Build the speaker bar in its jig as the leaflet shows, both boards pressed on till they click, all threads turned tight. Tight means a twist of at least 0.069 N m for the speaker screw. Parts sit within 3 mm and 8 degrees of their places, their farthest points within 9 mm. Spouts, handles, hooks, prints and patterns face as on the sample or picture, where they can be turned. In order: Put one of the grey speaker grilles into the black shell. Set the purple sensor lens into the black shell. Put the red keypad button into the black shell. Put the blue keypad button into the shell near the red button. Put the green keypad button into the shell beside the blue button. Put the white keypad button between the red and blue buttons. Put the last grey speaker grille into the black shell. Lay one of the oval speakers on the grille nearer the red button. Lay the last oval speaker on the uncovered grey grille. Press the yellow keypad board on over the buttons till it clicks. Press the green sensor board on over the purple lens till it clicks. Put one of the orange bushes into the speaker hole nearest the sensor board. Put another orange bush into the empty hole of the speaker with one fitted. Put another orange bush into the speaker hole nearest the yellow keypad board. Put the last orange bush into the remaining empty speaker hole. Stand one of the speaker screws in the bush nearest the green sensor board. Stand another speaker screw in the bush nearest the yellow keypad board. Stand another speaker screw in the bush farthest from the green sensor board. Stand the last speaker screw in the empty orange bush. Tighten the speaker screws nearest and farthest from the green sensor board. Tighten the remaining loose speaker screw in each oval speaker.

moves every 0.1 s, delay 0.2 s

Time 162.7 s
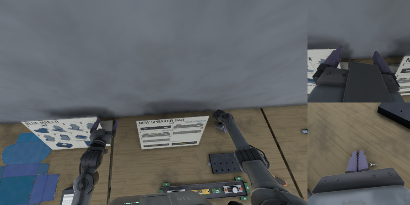C567 R646732284553574459439500421008e605635239 L434658289500546589599515492094e427629150 E496568

R499462495501496503500
R497470483503489506500
R494484473506481510500
R492494462507473514500
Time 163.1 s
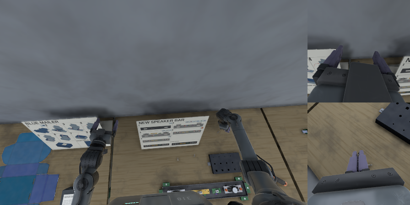C567 R645719282552577464443500418008e609636227 L434658289500546589599514492094e427629150 E496568

R491498458506469517500
R489500457504467520500
R487501457502466521500
R486501456499466522500e527450460
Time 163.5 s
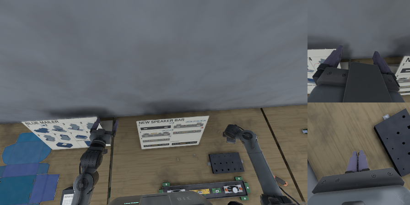C568 R642716266543590492481500402008e617630198 L434658289500546589599514492094e427629150 E496568

R486501456497466522500e519457471
R487501457494467520500
R488500457492467519500
R488500457490467518500
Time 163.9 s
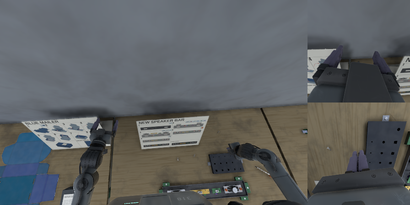C568 R636716246513599504532500405008e628609180 L434658289500546589599514492094e427629150 E496568

R488501456487467517500
R488501457485467515500
R488500457484467512500
R488500456482467510500e509500528
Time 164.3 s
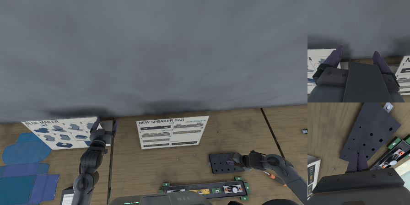C568 R630716227488598487574500433008e636598181 L434658289500546589599514492094e427629150 E496568

R488500457481468508500e504510528
R489501459481469505500e500516526
R490500462482470503500e499516527
R493499472486477501500e499512523
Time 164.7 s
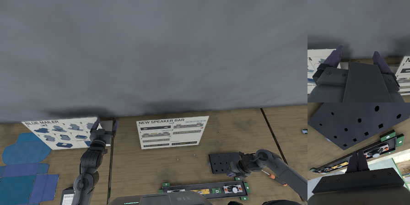C568 R625717208489589455597500476008e640597193 L434659289500546589599515492094e427629150 E496568

R496500483491486500500e498509516
R498500492496493499500e499505508
hold
R500500500500500500500
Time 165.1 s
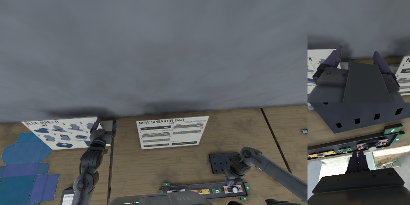C568 R622716198504579439600501506008e640602202 L434658289500546589599515492094e427629150 E496568

hold
B498500500
B491500500
B479500500
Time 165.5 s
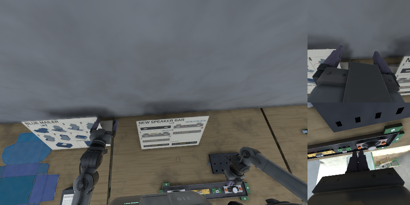C568 R621717195504579439600500507008e638603200 L433659288501546589599514492094e425630148 E496568

B472500500
B477500500
hold
hold
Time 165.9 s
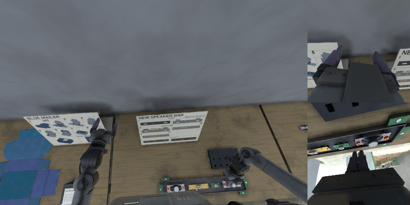C568 R623717191504579438600500507008e640603199 L434659283500546589599514492094e428630146 E496568

hold
hold
hold
hold
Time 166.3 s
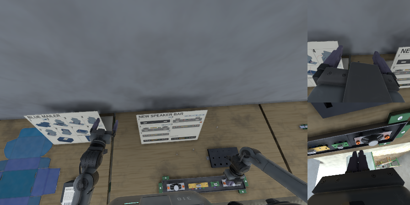C568 R622716197504579439600500507008e640602202 L433658288500546589599515493094e427629148 E496568

R500505500
R500510499e497507503
R499513499e496509505
R500513501e496509506
